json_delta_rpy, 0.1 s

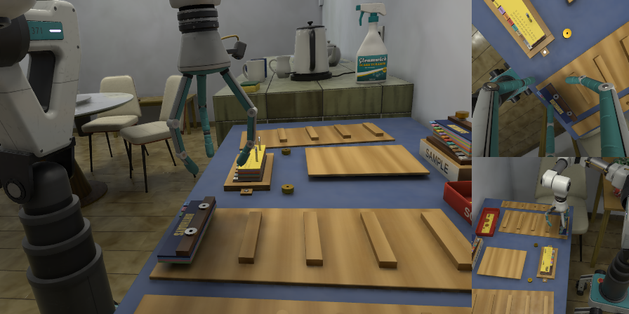R 419 -35 902, 1 1 -100, 50 -87 0, 75, tips 0 -44 199, 38 22 199, -38 22 199. Camera 606 -539 1084, -27 91 -32, 96 26 -8

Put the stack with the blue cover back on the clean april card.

{"arm": {"position": {"x": -0.1, "y": -14.6, "z": 0.1}, "rotation": {"roll": 0.0, "pitch": 0.0, "yaw": 10.0}, "grip": 0.44, "thumb": {"thumb_x": 0.0, "thumb_y": -1.0, "thumb_z": 0.0}}}
